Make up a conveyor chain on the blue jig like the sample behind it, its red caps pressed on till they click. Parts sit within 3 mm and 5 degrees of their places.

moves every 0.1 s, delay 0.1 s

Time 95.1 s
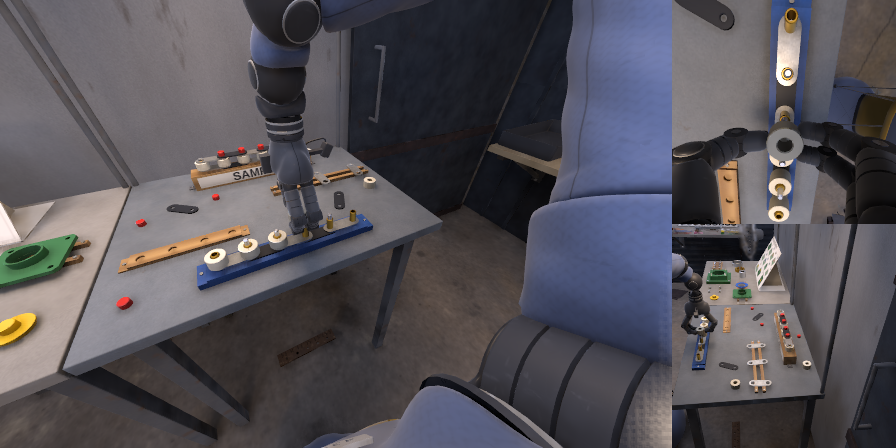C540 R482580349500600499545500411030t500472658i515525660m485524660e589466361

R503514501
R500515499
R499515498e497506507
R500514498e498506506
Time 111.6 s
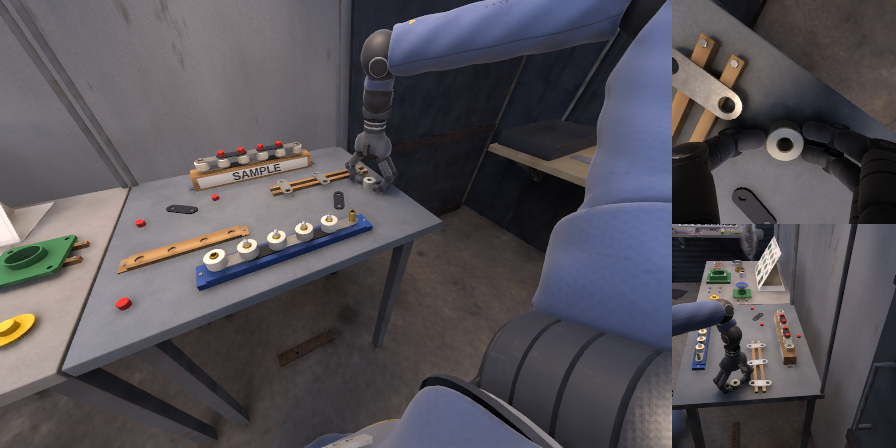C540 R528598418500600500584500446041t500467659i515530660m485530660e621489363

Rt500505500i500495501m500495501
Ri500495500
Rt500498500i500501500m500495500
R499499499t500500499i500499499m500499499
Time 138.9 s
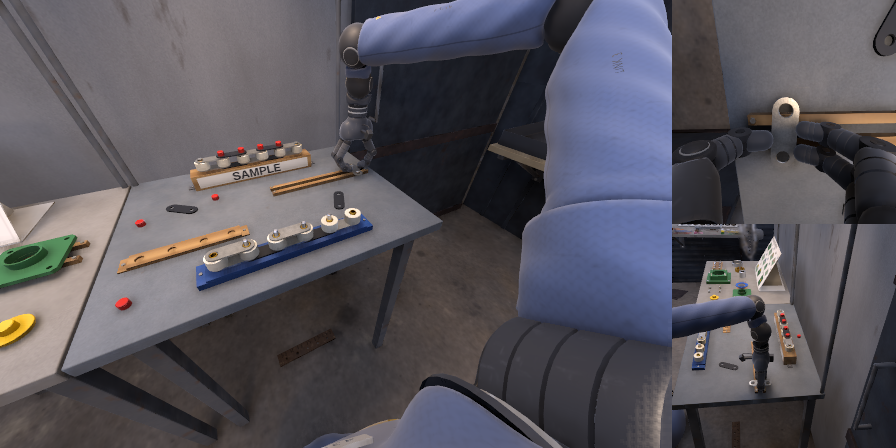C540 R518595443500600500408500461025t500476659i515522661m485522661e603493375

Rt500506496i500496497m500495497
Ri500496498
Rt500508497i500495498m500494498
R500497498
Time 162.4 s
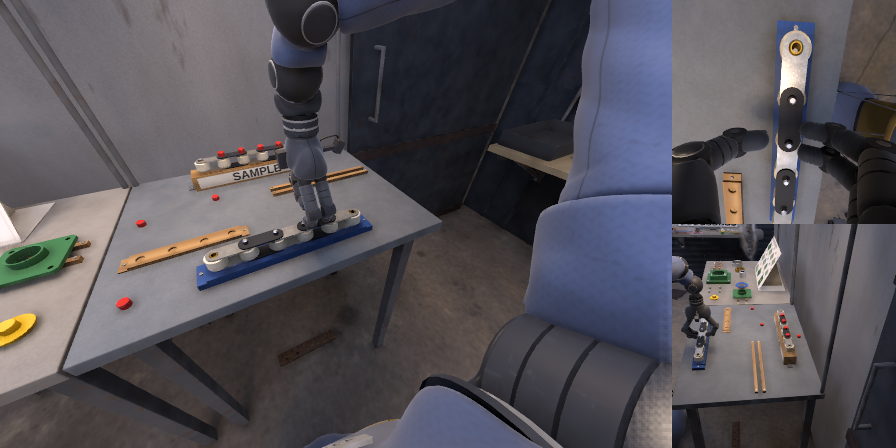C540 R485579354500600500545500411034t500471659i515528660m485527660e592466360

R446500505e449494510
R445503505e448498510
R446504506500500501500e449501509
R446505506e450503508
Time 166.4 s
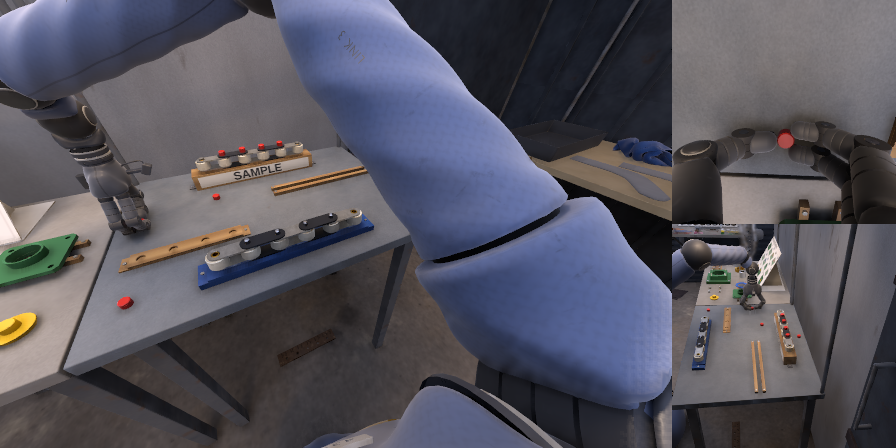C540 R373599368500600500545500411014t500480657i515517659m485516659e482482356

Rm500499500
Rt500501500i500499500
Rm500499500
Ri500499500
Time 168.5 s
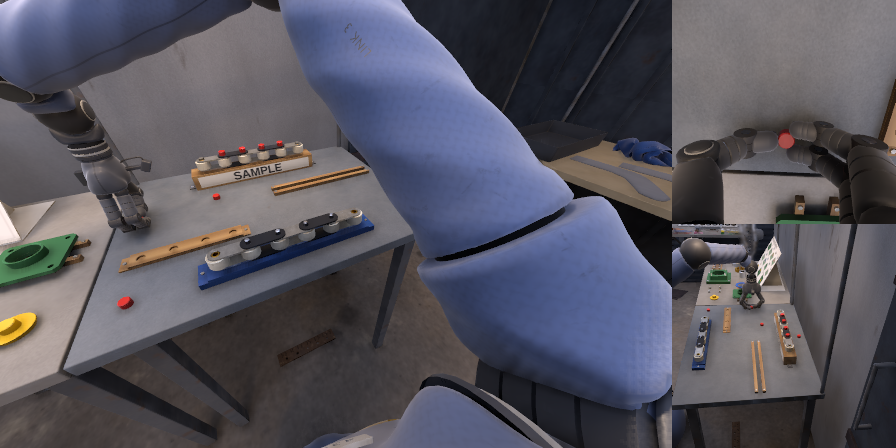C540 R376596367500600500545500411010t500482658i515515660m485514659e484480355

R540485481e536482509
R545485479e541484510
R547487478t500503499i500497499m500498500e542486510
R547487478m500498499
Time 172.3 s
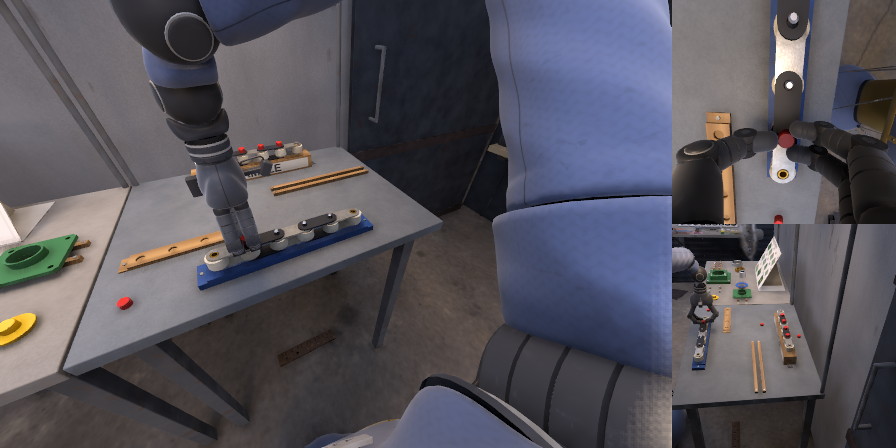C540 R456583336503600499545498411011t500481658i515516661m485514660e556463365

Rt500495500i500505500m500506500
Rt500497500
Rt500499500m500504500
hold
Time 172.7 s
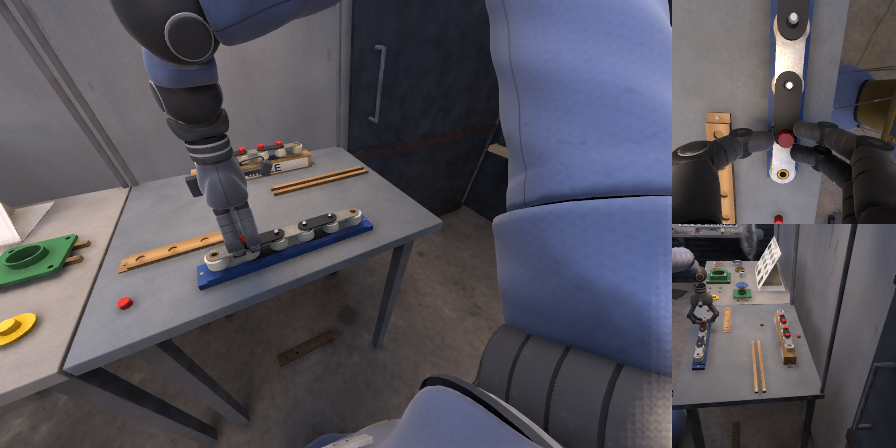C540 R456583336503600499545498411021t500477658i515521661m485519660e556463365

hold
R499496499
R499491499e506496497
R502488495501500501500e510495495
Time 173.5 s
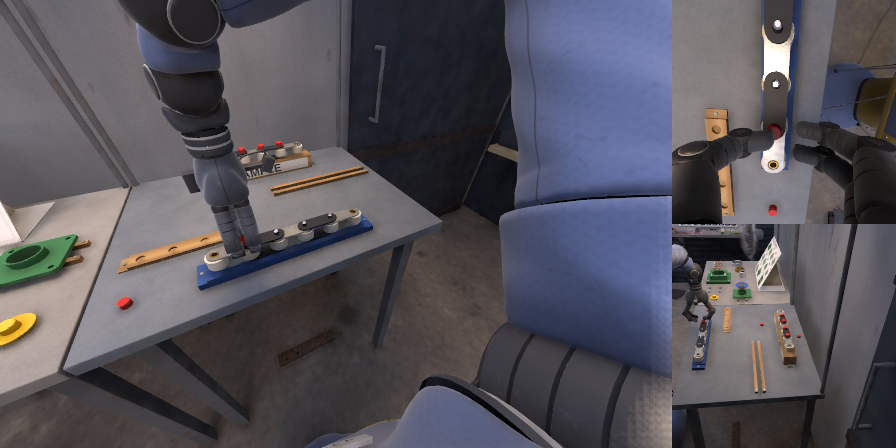C540 R458579332500600500545500411022t500477658i515522661m485521660e560461363

R501512496
R500513498
R501517498499500500500t500499503
R501517497t500499505
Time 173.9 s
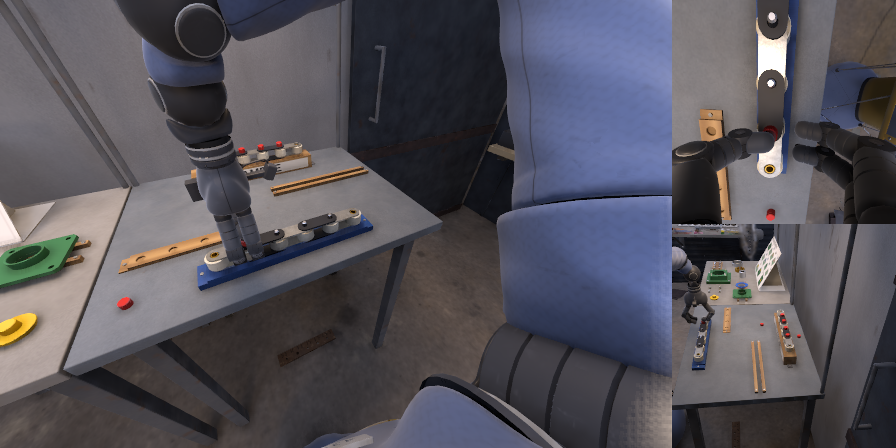C540 R458582332500600501545501411021t500478654i515522661m485521660e559462364

hold
R502508496t500498510
R502498496498499498500t500497511e503500499
R502491496t500497511e505496496
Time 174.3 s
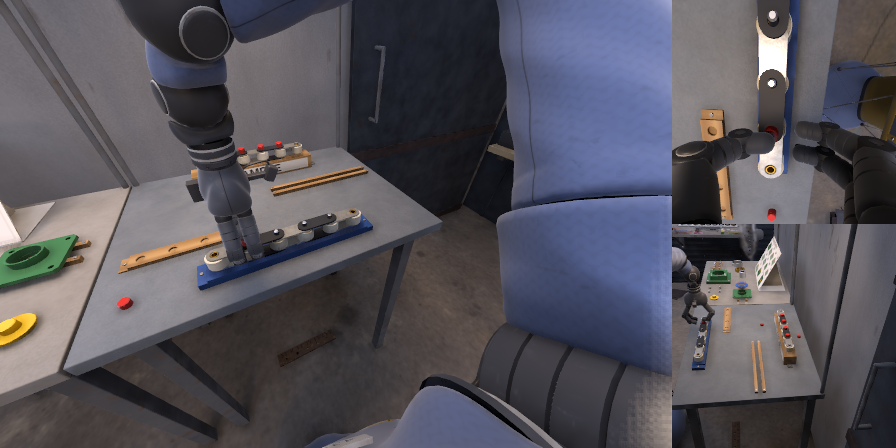C540 R458582332499600501545502411021t500478655i515522661m485521660e559462365

R501487497t500497508e506496496
R500488499t500498504
R499493499t500501497
Rt500502495
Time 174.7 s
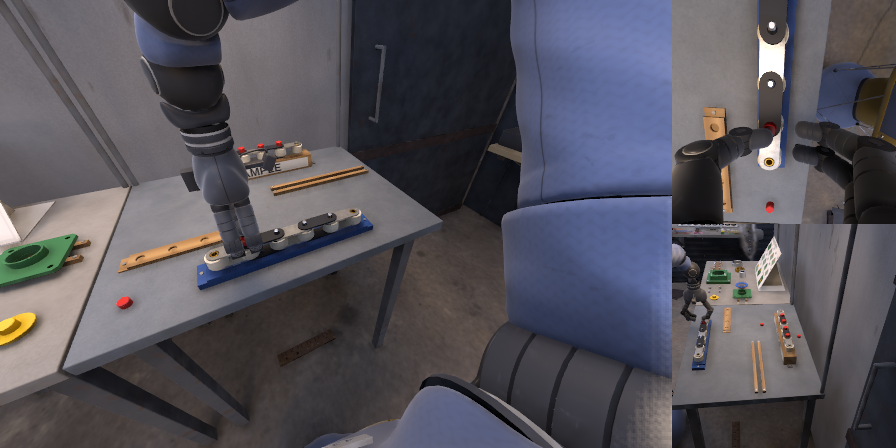C540 R459577331500600500545500411024t500475664i515522661m485521660e561460362

hold
Rt500501497
R496499497
R489500494
R478503491
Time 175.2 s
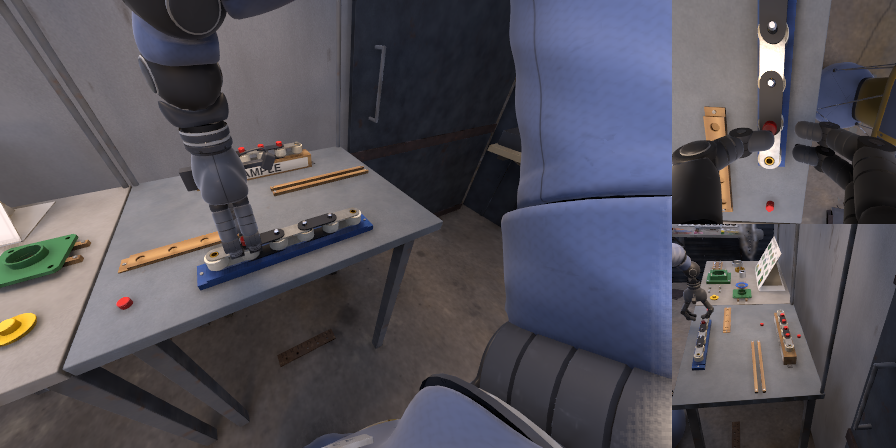C540 R458577331500600500545500411022t500477659i515522661m485521660e560460362

R468505488e466500501
R460508484e456500500
R455510481e450503499
R453512481e448505498
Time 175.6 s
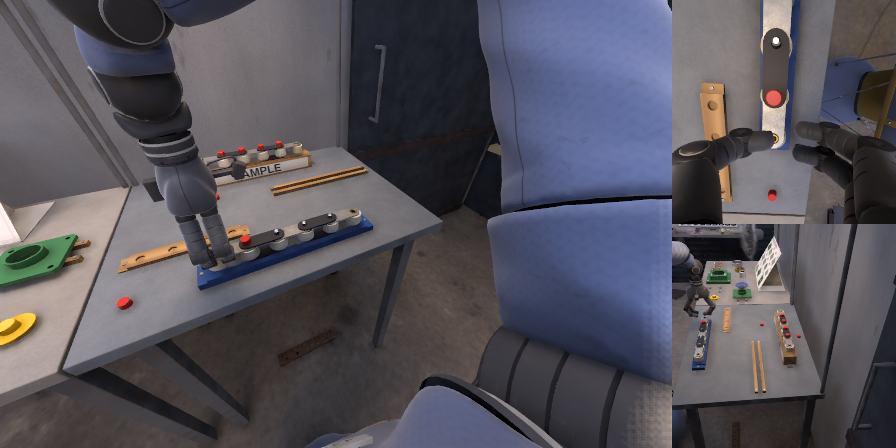C540 R445580326501600500545499411022t500477658i515522661m485521660e545459361

R453513481e449507497
R453512481e450508495
R452513481e450510493
R455513482e454510492
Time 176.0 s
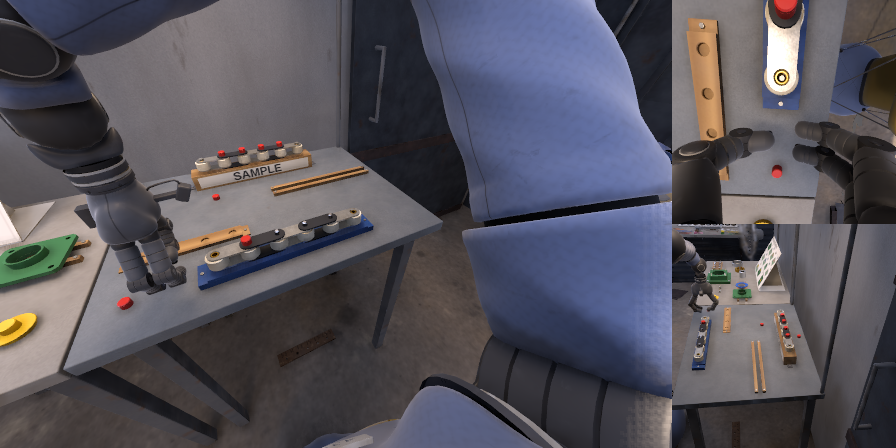C540 R425586318501600500546499411022t500477658i515522661m485521660e521461358

R461512484e460510493
R469509487e469509494
R478506491e479507496
R487503495e489505499
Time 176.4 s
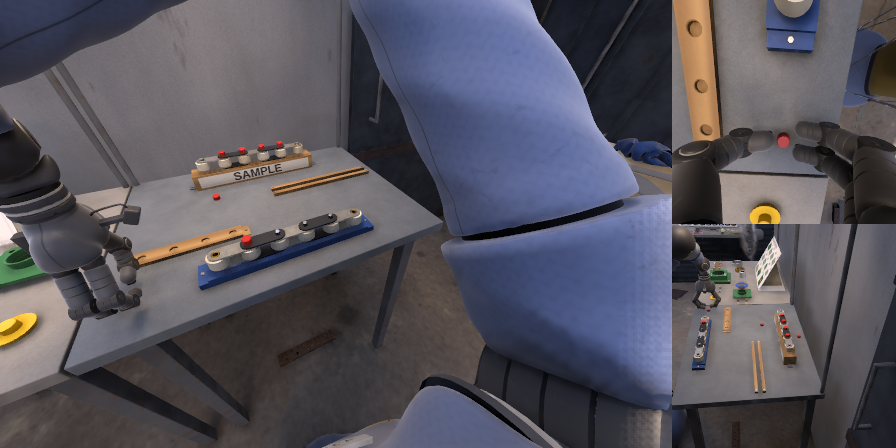C540 R408591311501600500546499411022t500477658i515522661m485521660e503465354

R495501498e497503501
hold
hold
R500500498
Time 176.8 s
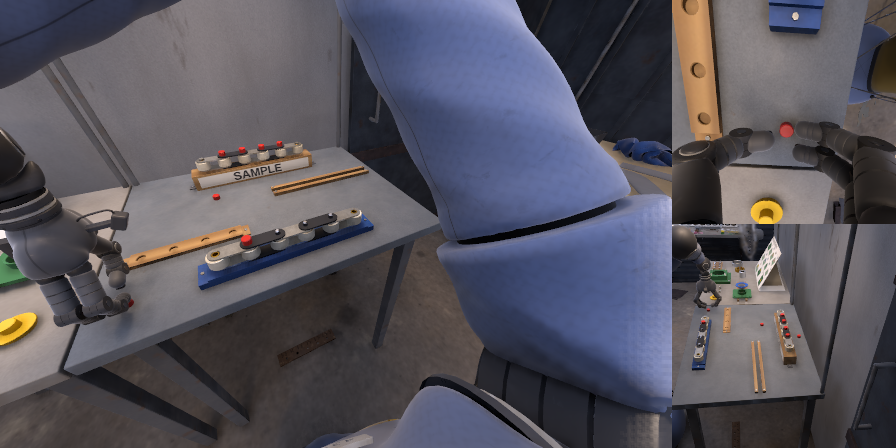C540 R405592310501600500545500411022t500477658i515522661m485521660e500466353

R499507498
R499514498
R499516498
R499512498500500501500
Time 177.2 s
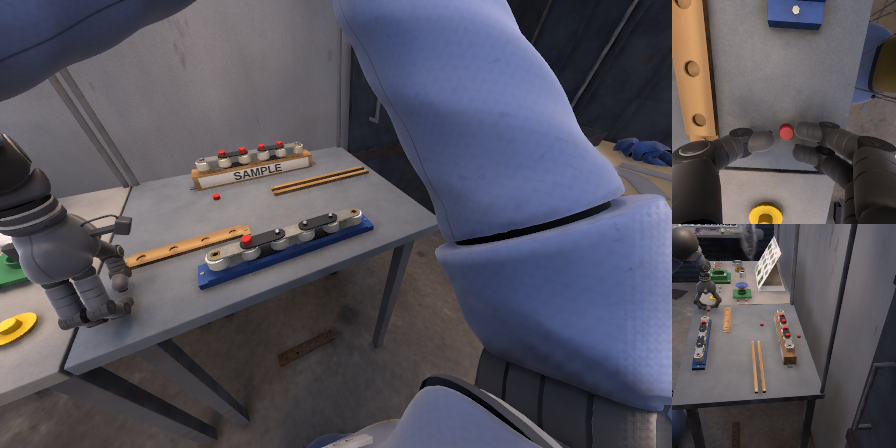C540 R404596310500600500545500411022t500477658i515522661m485521660e498468354

R500506498
hold
hold
Ri500501500
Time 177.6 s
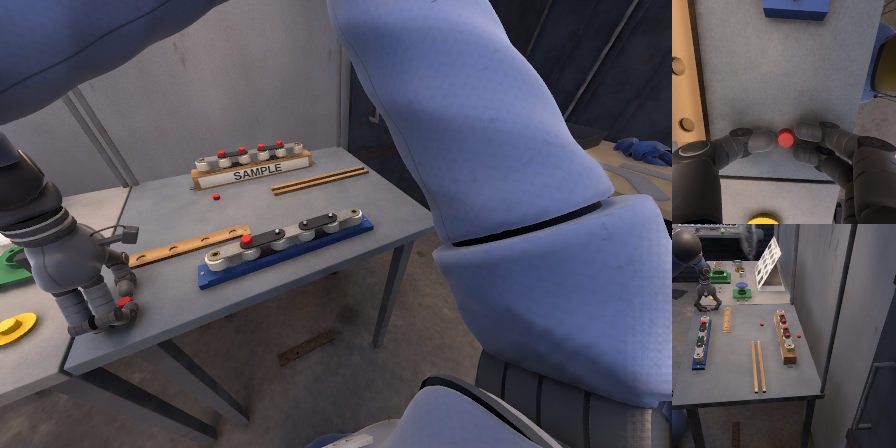C540 R405599310500600500545500411022t500477658i515521660m485521660e497470356

Rt500504500i500496500m500496500
Ri500495500m500495500
Rt500504500m500495500
Rt500504500i500495500m500495500
Ri500495500m500495500
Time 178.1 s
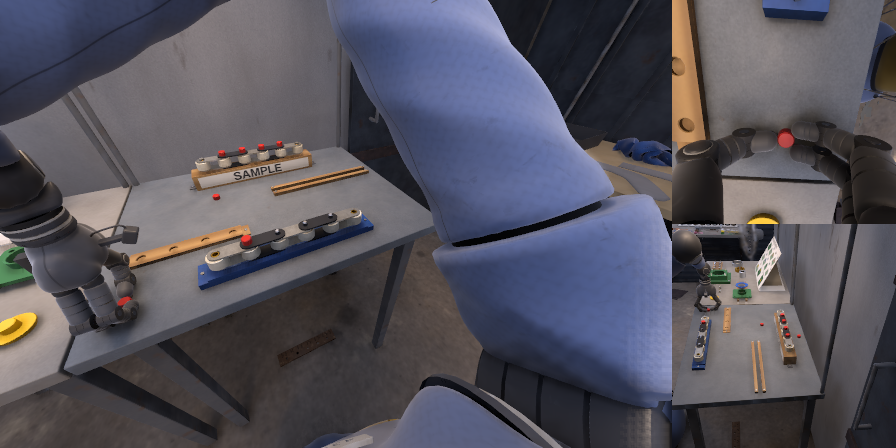C540 R405599310500600500545500411014t500481658i515517660m485517660e497470356

Rt500498500i500501500m500495500
Ri500501500m500495500
Rt500500499i500499500m500500499
Rt500504498i500497499m500500499
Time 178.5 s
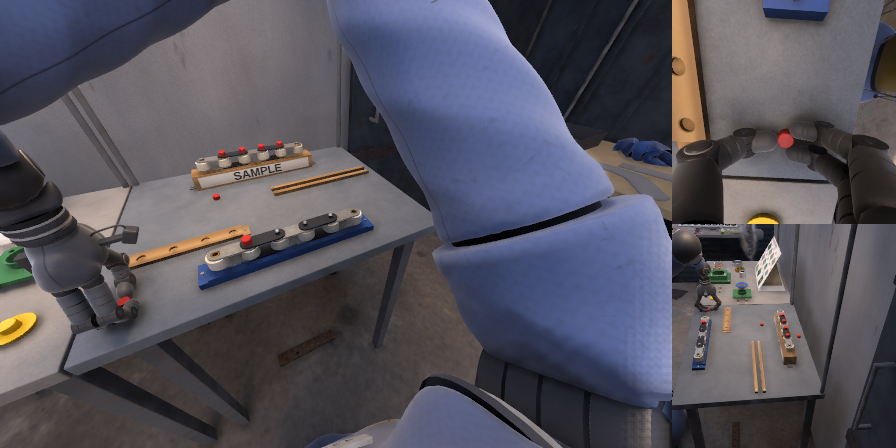C540 R405599310500600500545500411011t500480659i515516660m485512660e497470356

Rt500504499m500500499
hold
hold
R499497499i500497499m500498499
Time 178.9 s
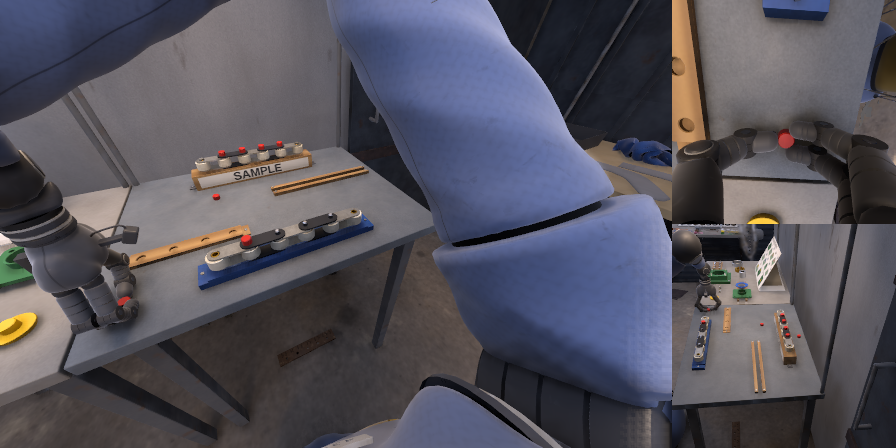C540 R405599310500600500545500411009t500482658i515515660m485513660e497470356

R500493499
R506488502
R514483506t500503499
R526480512e532488505
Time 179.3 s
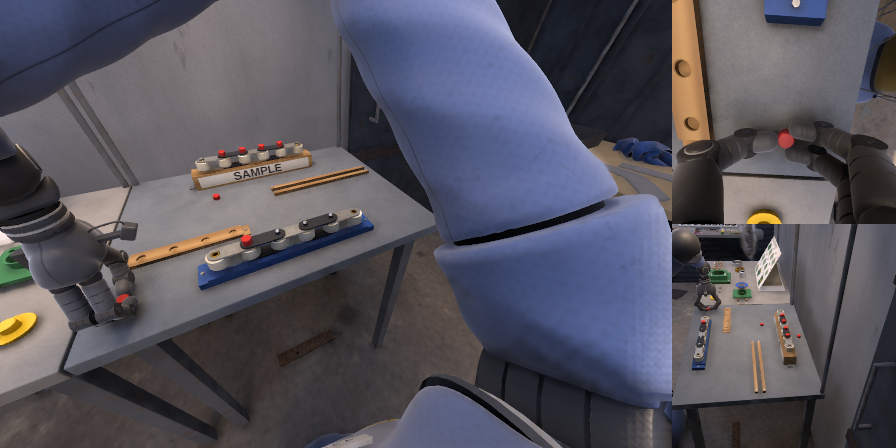C540 R406597310500600500545500411009t500482658i515515660m485512659e499468356

R535479517i500497499e542486507
R540479519e548489509
R542480520i500496499e550491509
R543481521e550493508
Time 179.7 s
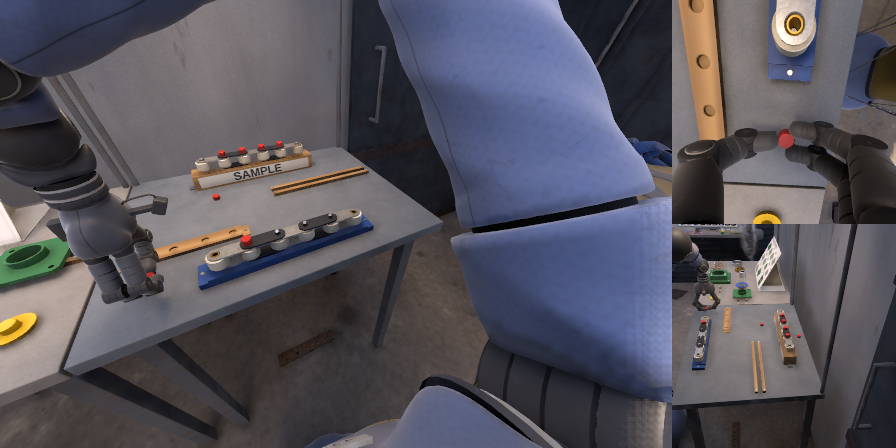C540 R419588317499600500545500411009t500483658i515515660m485512659e517463359

R543482521m500498499e550494506
R543484520i500496498e550496505
R544486521e552498503
R544488521e551500502
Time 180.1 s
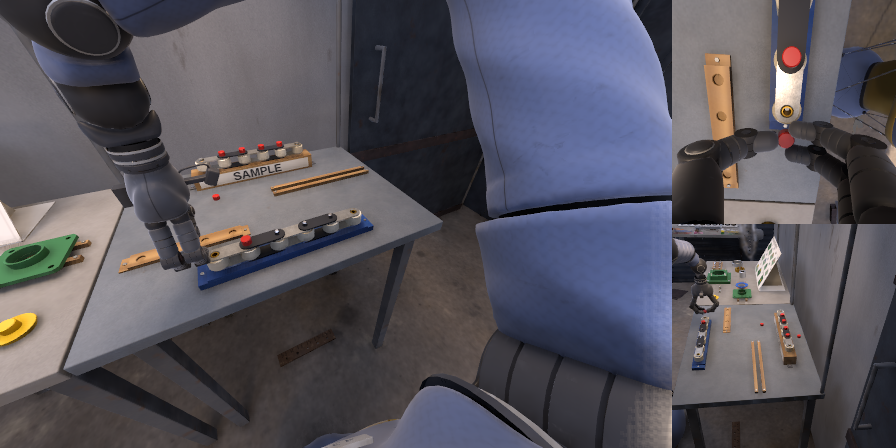C540 R438581327499600500545500411008t500483658i515515660m485512659e540460362

R544491521e550502502
R540495520e545504502
R535501517e537507503
R525505512e525507503
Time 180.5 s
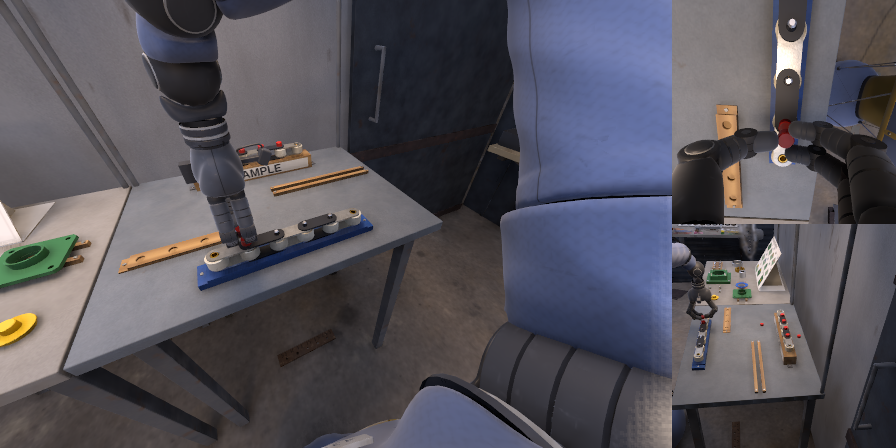C540 R457577337499600499545500411008t500483658i515515660m485512659e563461363

R516506507e515506503
R507503502e506504502
R501500499
hold
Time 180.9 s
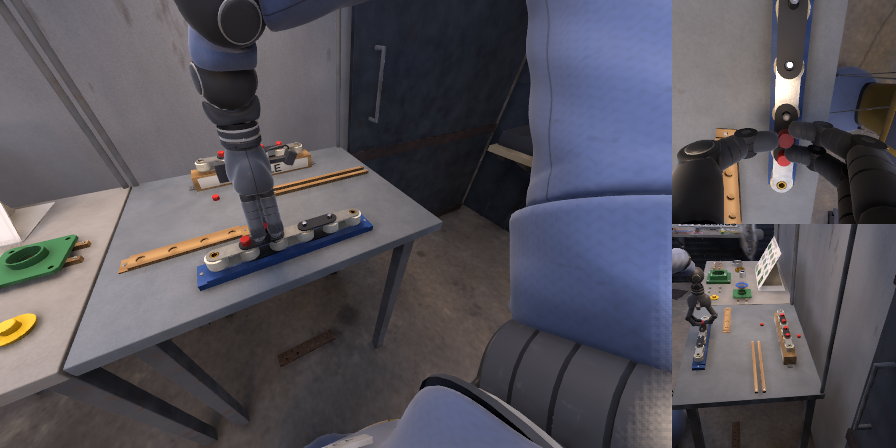C540 R465579341499600499545500411008t500483658i515515660m485512659e571463364

hold
R506500502501500498500
R511501505501500496500
R511503505501500496500
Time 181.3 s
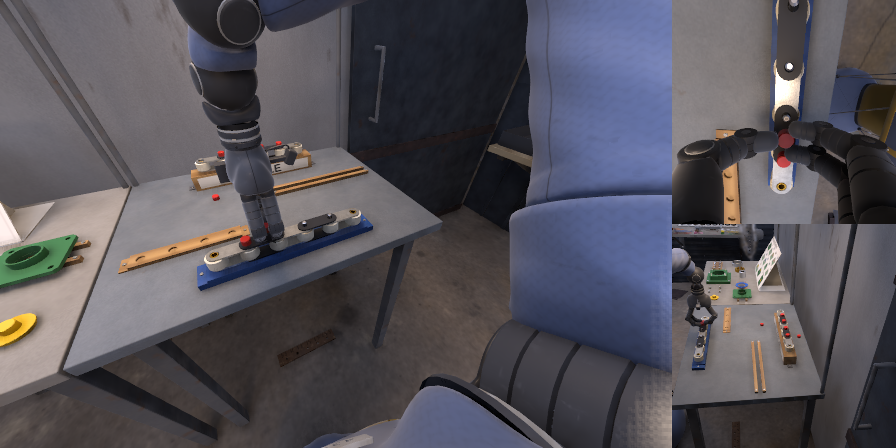C540 R466580341501600500545500411008t500483658i515515660m485512659e571463363

R507506503501500497500
R503508501
R501507499
R500504498
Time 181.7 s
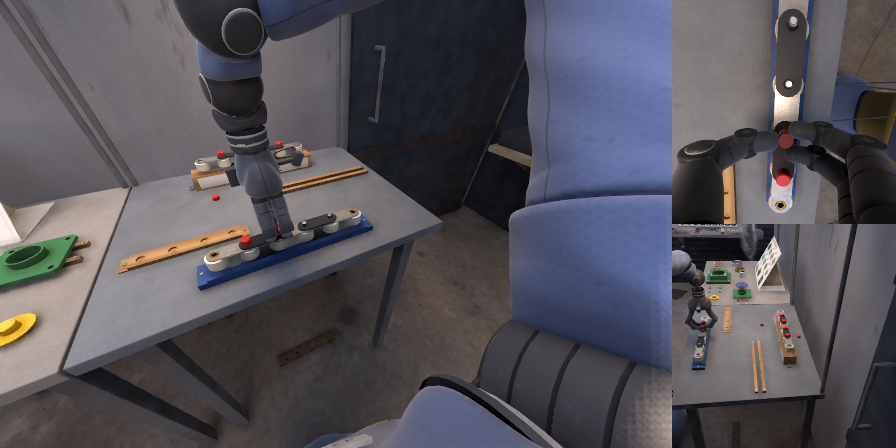C540 R470582343505600501545499411008t500483658i515515660m485512659e570463364

hold
R499499499
hold
Rm500499500
Rt500501499i500499499
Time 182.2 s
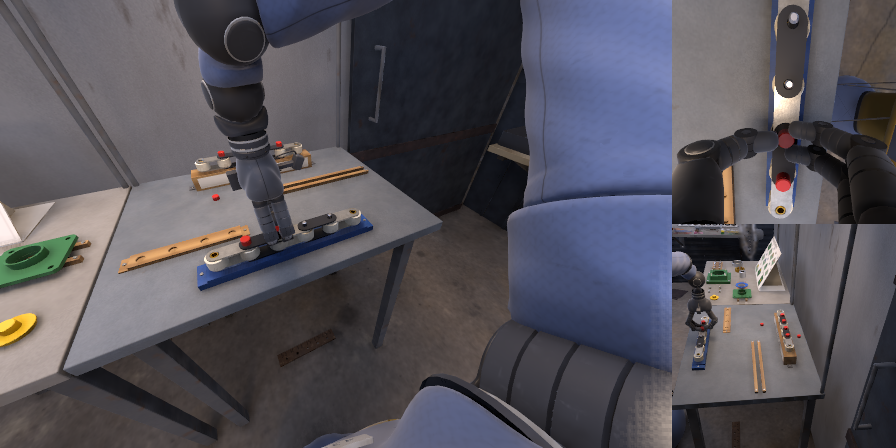C540 R470584343505600501545499411008t500483658i515514660m485512659e569464364

Rt500499500i500501500m500501500
Rt500498500i500502500m500502500
Rt500496500i500503500m500504500
Rt500495500i500504500m500505500
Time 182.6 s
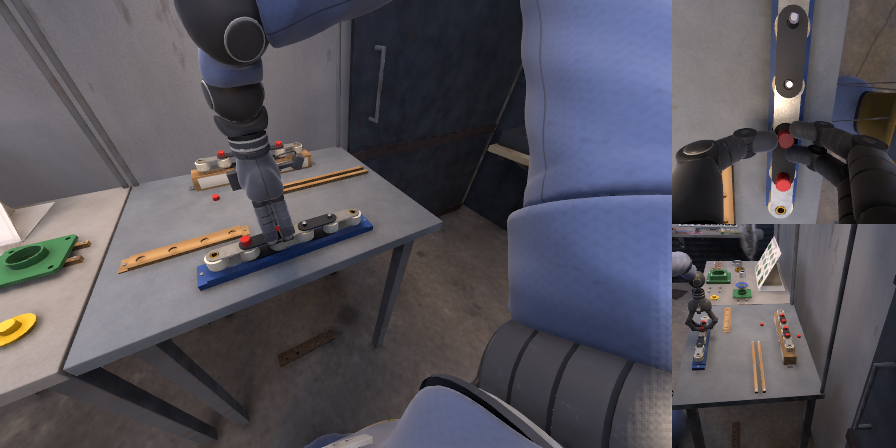C540 R470584343505600501545499411011t500481658i515516660m485513659e569464364

Ri500506500m500508500
Rt500498500i500504500
hold
hold
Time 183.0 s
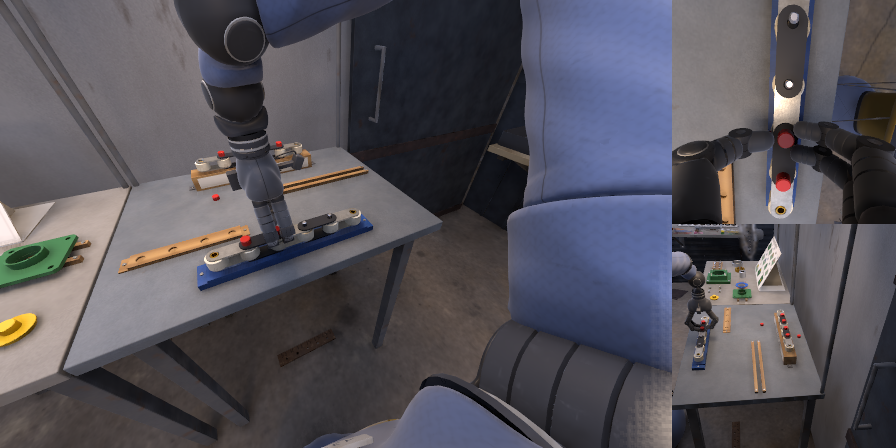C540 R470584343505600501545499411021t500477658i515521660m485520659e569464364

R500498499
R500494499m500500501
R500489497500500501500
R503488492500500502500e516498495
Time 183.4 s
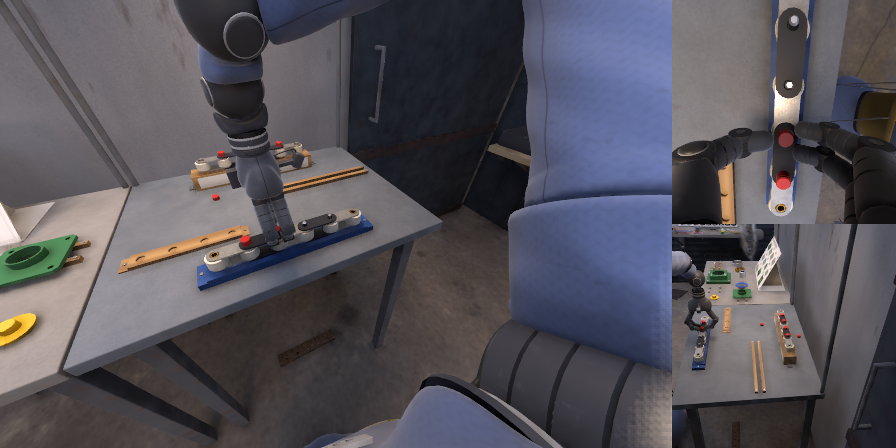C540 R470582343504600501546499411023t500477658i515521660m485522660e570464364

R506490487499500503500e519500495
R506496487499500503500
R505503490
R502509494
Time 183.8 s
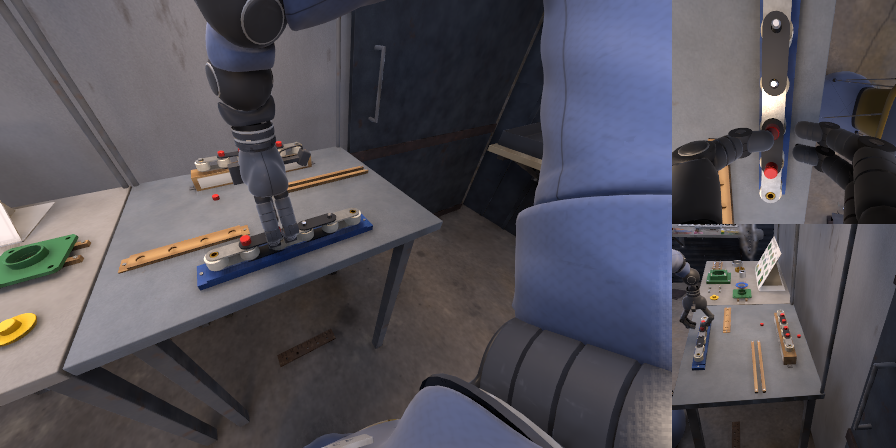C540 R472579339500600500546500411023t500477658i515521660m485522660e576463362

R500513497500500500500
R500515498
R500517499t500497505
R501516499t500495508
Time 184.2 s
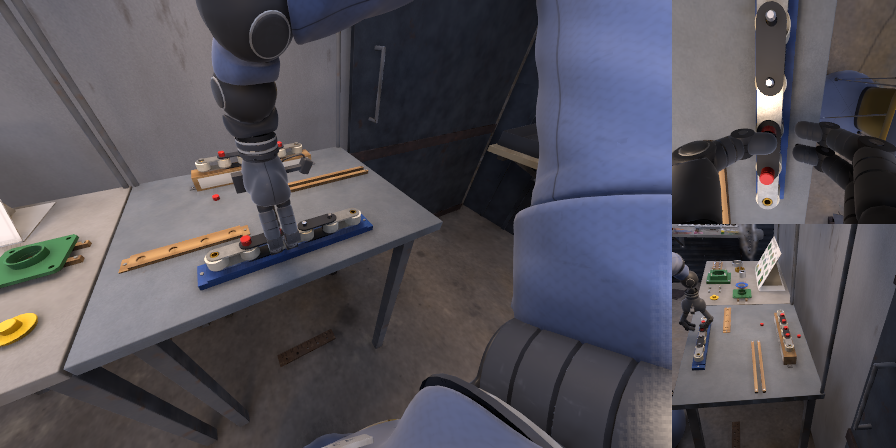C540 R472583339499600501545502411018t500481652i515522660m485522660e576465364

R501512498t500494511
R502503497t500492513
R502494497t500491514e505498497
R501489498t500490511
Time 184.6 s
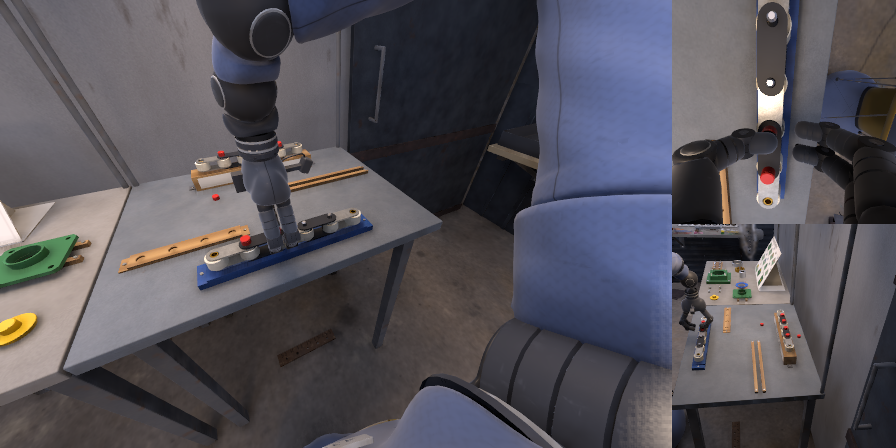C540 R472581338499600502546502411019t500481656i515522660m485522660e576465364

R500487499t500491508
R499490499
Rt500502497
Rt500505494
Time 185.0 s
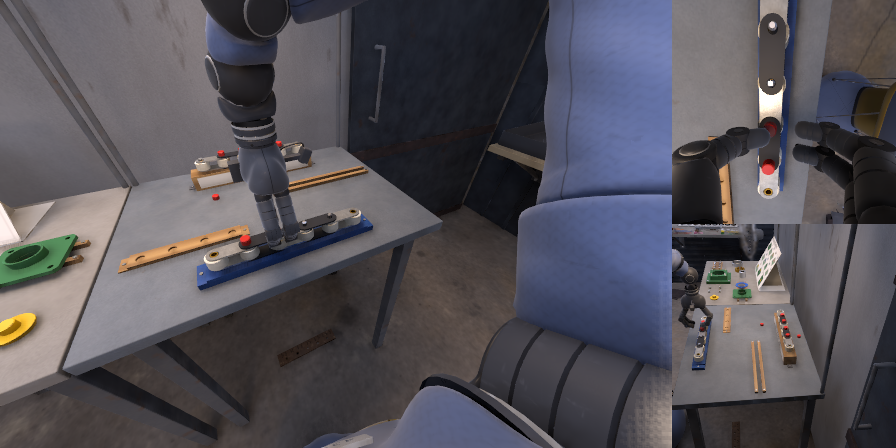C540 R472577338500600500546500411028t500471665i515522660m485522660e577463362

Rt500505494
R499499500
R494498505500502500500
R487497511500504500500
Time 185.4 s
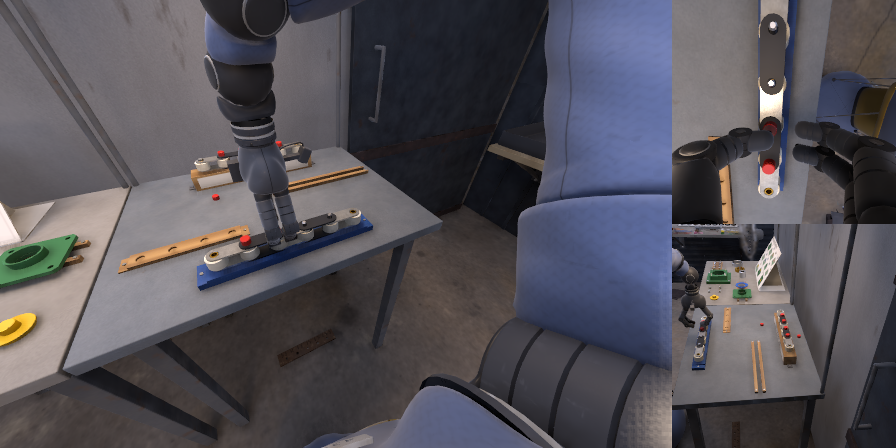C540 R472577339500600500545500411023t500477659i515522660m485522660e577463362

R478499520500507500500e484501505
R470501527500510500500e476502507
R464504533501511500500e469506510
R461506536501512500500e467508511
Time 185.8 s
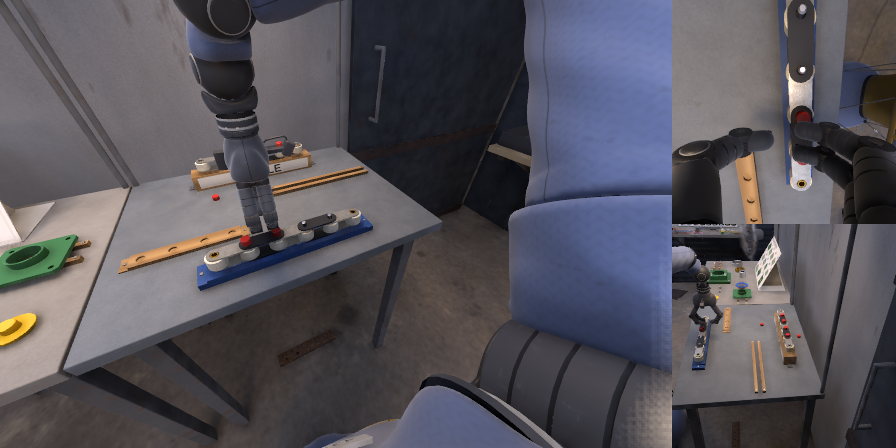C540 R461578349501600499534499406023t500477659i515522660m485522660e570463364

R460508537501512501500e465510511
R461508537501512501500e465510511
R461509537501513500500e463512511
R461510536501513500500e463513510
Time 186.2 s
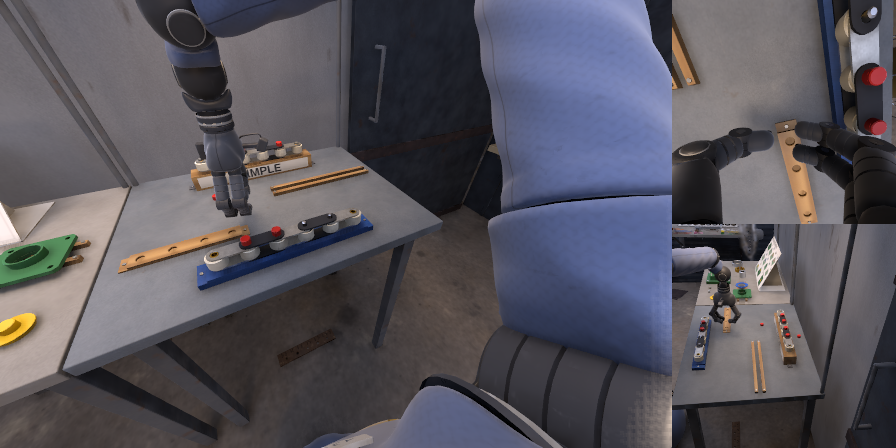C540 R444581365501600499516499401023t500477659i515522660m485521660e554466368

R460511537501513501500e463515509
R461510537502512501500e463515508
R461511537502512501500e461517507
R460511536501512501500e460518506
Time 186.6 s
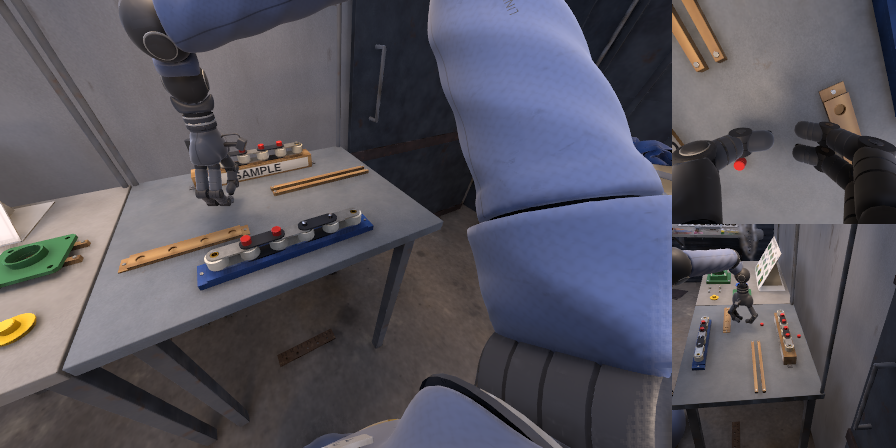C540 R428586382501600499497499400023t500477659i515522660m485521660e537472371

R463511534501512501500
R467509530502511501500
R476507522502508500500
R484504514501505500500
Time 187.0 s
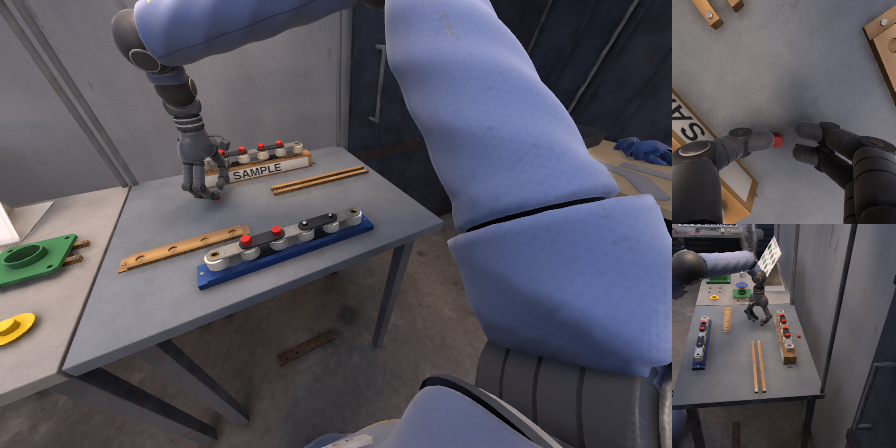C540 R413591396501600499481499402023t500477659i515522660m485521660e520479373

R491501506
hold
R499498499501500501500
hold
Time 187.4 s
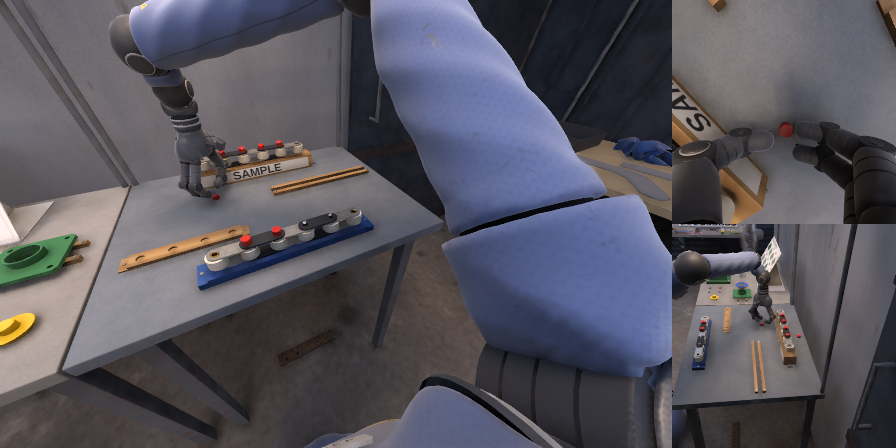C540 R410592399501600500478500403023t500477659i515522660m485521660e515481373

R500501499
R499507499
R499513499
R499515498
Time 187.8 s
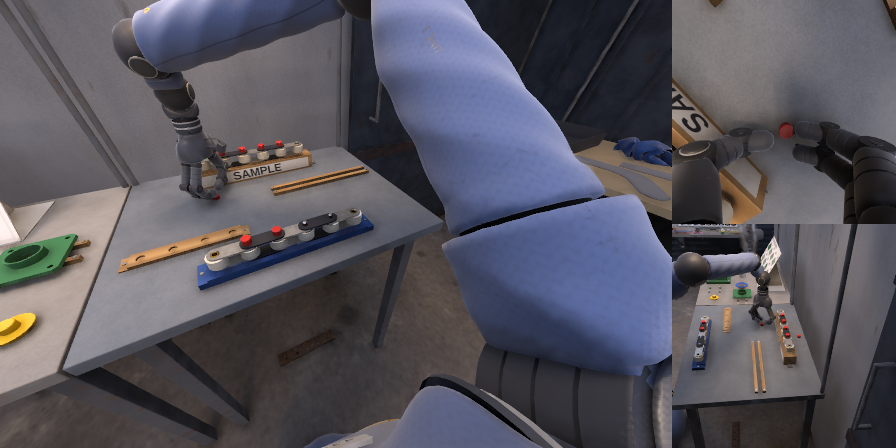C540 R409594399500600500478500403023t500477659i515522660m485521660e515482373

R500512499
R500505499
R500500498
hold
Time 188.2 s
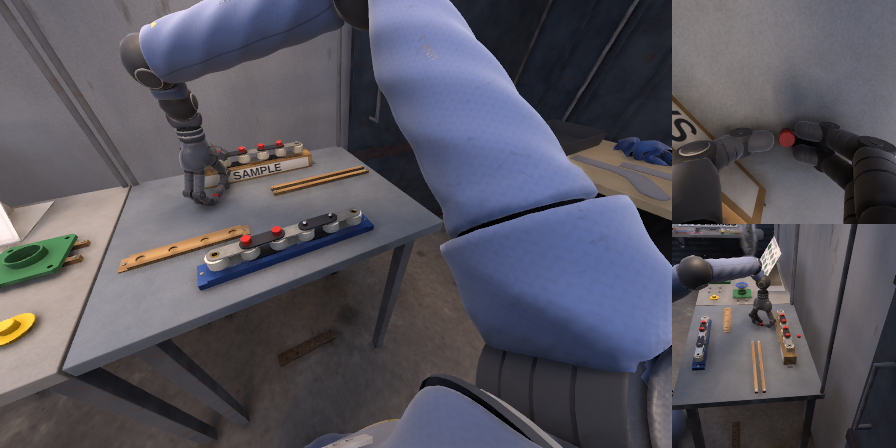C540 R409599399500600500478500403022t500477659i515521660m485521660e515485375

hold
Rt500503500i500496500m500496500
Rt500504500i500495500m500495500
Rm500495500
Rt500504500i500495500m500495500
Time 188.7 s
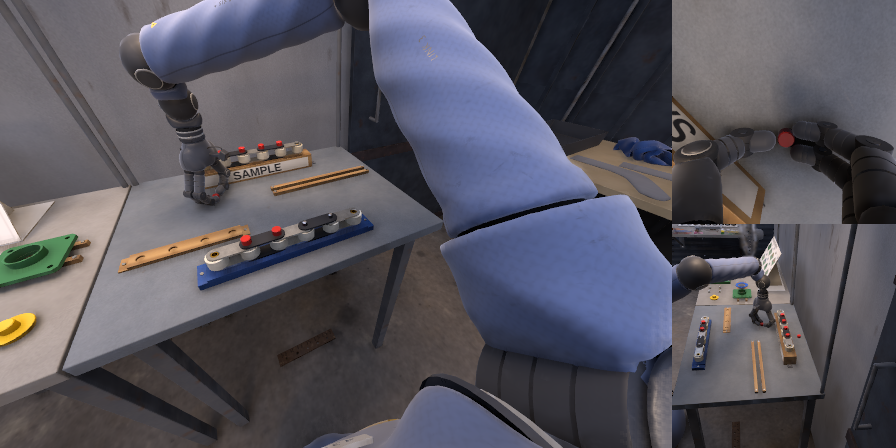C540 R409599399500600500478500403016t500480659i515518660m485518660e515485375

Rt500503500i500495500m500495500
Rt500503500i500495500m500495500
Rt500498500i500501500m500495500
Rm500495500
